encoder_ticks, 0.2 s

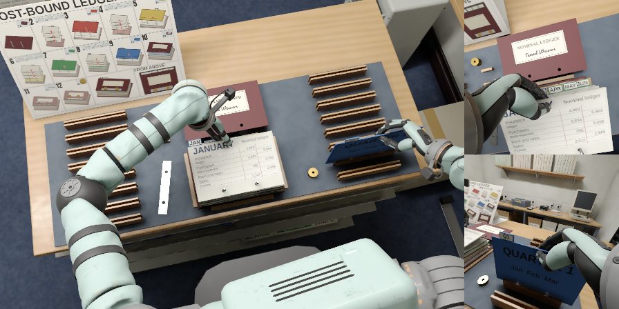R joints -28 69 9 125 90 -29 33, 348 -334 153, 20 61 -77, 98 -9 18, 0, tips 16 45 97, 17 54 106, 3 54 106. L joints 64 31 -64 82 109 -95 120, 440 10 94, -57 -50 -65, -60 -28 75, 3, tips 14 -33 102, 17 -48 104, 4 -49 104. Torso joints 377. Base. Camera 57 90 1132, 32 -8 -95, -21 -98 1
1725,2835,2155,3475,3070,1714,2419,0,16,45,97,17,54,106,3,54,106,2774,2398,1316,2976,3291,972,3413,3,14,-33,102,17,-48,104,4,-49,104,377,0,0,2048

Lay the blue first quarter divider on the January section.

1753,2876,2172,3513,3016,1684,2561,0,18,57,88,17,47,104,3,47,103,2797,2398,1293,2983,3237,965,3447,14,13,-26,105,17,-52,105,4,-53,105,377,0,0,2048
